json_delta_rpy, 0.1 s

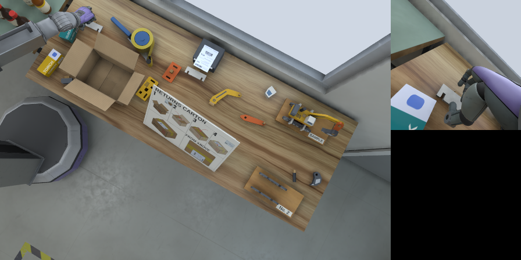R 731 -257 25, -2 -1 -100, 100 0 -2, 22, tips 16 19 106, 16 77 105, 6 36 87, -8 31 79, -18 32 71. Base. Camera 344 -1035 1416, 10 4 -99, 44 -90 1

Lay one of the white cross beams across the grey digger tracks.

{"arm": {"position": {"x": 0.2, "y": -0.1, "z": -1.1}, "grip": 0.24}}
